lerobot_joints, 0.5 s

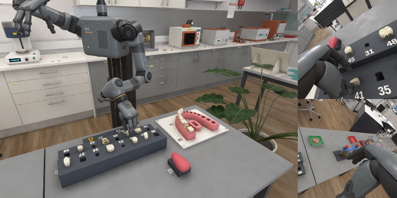R joints 106 40 -63 85 -105 94 -114, 535 67 512, 0 0 -100, 100 0 0, 96, tips 17 -13 122, 29 106 123, 6 107 125, -18 107 121. L joints -12 13 -7 110 -28 -86 76, 437 399 74, 4 6 -100, -34 -94 -7, 14, tips 17 -26 124, 25 -67 125, 6 -44 75, -13 -41 66. Torso joints 802. Base. Camera 1012 770 571, -82 -37 -44, -42 91 1
{"right_j1.pos": 106.2, "right_j2.pos": 40.2, "right_j3.pos": -63.0, "right_j4.pos": 84.7, "right_j5.pos": -104.5, "right_j6.pos": 93.8, "right_j7.pos": -114.4, "right_grip.pos": 100, "right_thumb_x.pos": 16.9, "right_thumb_y.pos": -12.7, "right_thumb_z.pos": 121.9, "right_index_x.pos": 29.1, "right_index_y.pos": 106.0, "right_index_z.pos": 123.5, "right_middle_x.pos": 5.6, "right_middle_y.pos": 107.0, "right_middle_z.pos": 124.6, "right_ring_x.pos": -18.0, "right_ring_y.pos": 106.8, "right_ring_z.pos": 121.1, "left_j1.pos": -11.7, "left_j2.pos": 12.6, "left_j3.pos": -6.6, "left_j4.pos": 109.9, "left_j5.pos": -28.3, "left_j6.pos": -86.1, "left_j7.pos": 75.9, "left_grip.pos": 14, "left_thumb_x.pos": 16.8, "left_thumb_y.pos": -25.6, "left_thumb_z.pos": 123.6, "left_index_x.pos": 25.3, "left_index_y.pos": -67.2, "left_index_z.pos": 125.2, "left_middle_x.pos": 5.6, "left_middle_y.pos": -44.0, "left_middle_z.pos": 74.8, "left_ring_x.pos": -13.2, "left_ring_y.pos": -40.7, "left_ring_z.pos": 66.2, "t1.pos": 802.4, "forward.pos": 0.0, "left.pos": 0.0, "turn_left.pos": 0.0}

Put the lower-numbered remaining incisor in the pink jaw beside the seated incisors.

{"right_j1.pos": 106.2, "right_j2.pos": 40.2, "right_j3.pos": -63.0, "right_j4.pos": 84.7, "right_j5.pos": -104.5, "right_j6.pos": 93.8, "right_j7.pos": -114.3, "right_grip.pos": 100, "right_thumb_x.pos": 16.8, "right_thumb_y.pos": -12.7, "right_thumb_z.pos": 121.9, "right_index_x.pos": 29.1, "right_index_y.pos": 105.9, "right_index_z.pos": 123.5, "right_middle_x.pos": 5.6, "right_middle_y.pos": 107.0, "right_middle_z.pos": 124.6, "right_ring_x.pos": -18.0, "right_ring_y.pos": 106.8, "right_ring_z.pos": 121.1, "left_j1.pos": -12.2, "left_j2.pos": 12.3, "left_j3.pos": -7.0, "left_j4.pos": 106.9, "left_j5.pos": -29.0, "left_j6.pos": -83.1, "left_j7.pos": 77.8, "left_grip.pos": 2, "left_thumb_x.pos": 16.9, "left_thumb_y.pos": -33.2, "left_thumb_z.pos": 123.6, "left_index_x.pos": 23.9, "left_index_y.pos": -57.1, "left_index_z.pos": 125.3, "left_middle_x.pos": 5.6, "left_middle_y.pos": -44.1, "left_middle_z.pos": 74.9, "left_ring_x.pos": -13.4, "left_ring_y.pos": -40.8, "left_ring_z.pos": 65.7, "t1.pos": 802.4, "forward.pos": 0.1, "left.pos": 0.0, "turn_left.pos": 0.0}
